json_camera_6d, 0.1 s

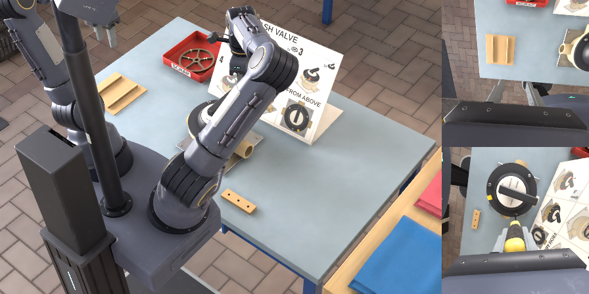R 65 -181 1920, 5 69 73, 28 -71 65, 29. L -344 -325 2019, 5 68 73, 76 45 -47, 46. Base. Camera 1540, -5 -68 -73
{"right": {"position": [0.065, -0.181, 1.920], "rotation": [-0.959, -0.172, 0.226, 0.280, -0.707, 0.649], "gripper": 0.029}, "left": {"position": [-0.344, -0.325, 2.019], "rotation": [0.645, -0.582, 0.495, 0.762, 0.446, -0.469], "gripper": 0.046}, "base": [0.000, 0.000, 0.000]}

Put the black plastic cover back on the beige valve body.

{"right": {"position": [0.065, -0.182, 1.921], "rotation": [-0.968, 0.212, -0.133, -0.245, -0.695, 0.676], "gripper": 0.000}, "left": {"position": [-0.344, -0.325, 2.020], "rotation": [0.645, -0.582, 0.495, 0.762, 0.446, -0.469], "gripper": 0.046}, "base": [0.000, 0.000, 0.001]}
